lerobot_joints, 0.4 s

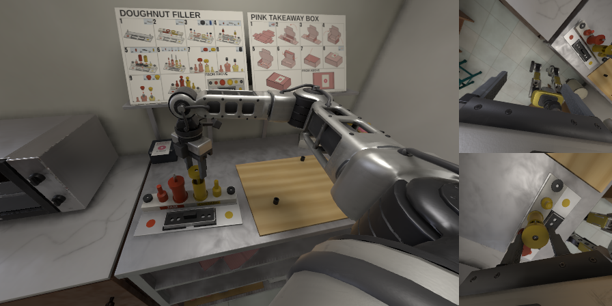R joints 91 44 -88 101 -88 93 -48, 451 -186 167, 0 0 -100, -97 -25 0, 50. L joints 160 39 -120 94 -38 107 -131, 330 200 468, 0 0 -100, 0 -100 0, 110. Torso joints 441. Base. Head -38 36. Camera 109 -53 489, 64 -49 -59, -61 -79 0
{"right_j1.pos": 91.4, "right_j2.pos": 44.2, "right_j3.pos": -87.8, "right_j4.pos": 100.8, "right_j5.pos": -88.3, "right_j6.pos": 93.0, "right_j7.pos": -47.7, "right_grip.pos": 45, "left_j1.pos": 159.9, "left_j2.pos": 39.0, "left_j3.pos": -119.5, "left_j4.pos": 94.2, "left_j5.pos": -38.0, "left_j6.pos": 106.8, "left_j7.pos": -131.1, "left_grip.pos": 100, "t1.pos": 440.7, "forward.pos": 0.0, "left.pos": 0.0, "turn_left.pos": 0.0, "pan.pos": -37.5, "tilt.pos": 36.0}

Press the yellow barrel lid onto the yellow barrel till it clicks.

{"right_j1.pos": 89.8, "right_j2.pos": 44.3, "right_j3.pos": -88.5, "right_j4.pos": 100.9, "right_j5.pos": -89.7, "right_j6.pos": 91.4, "right_j7.pos": -47.8, "right_grip.pos": 36, "left_j1.pos": 159.9, "left_j2.pos": 39.0, "left_j3.pos": -119.5, "left_j4.pos": 94.2, "left_j5.pos": -38.1, "left_j6.pos": 106.8, "left_j7.pos": -131.1, "left_grip.pos": 100, "t1.pos": 440.7, "forward.pos": 0.0, "left.pos": 0.0, "turn_left.pos": 0.0, "pan.pos": -37.5, "tilt.pos": 36.0}
